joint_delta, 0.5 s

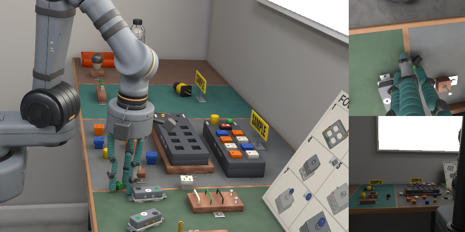R joints -1 29 -3 143 -11 52 99, 376 -67 838, -5 7 -100, -61 79 8, 31. Torso joints 621. Base. Camera 229 -1182 1425, 21 91 -34, 98 -20 7

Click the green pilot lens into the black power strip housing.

R503499502499502504494488 B500500500
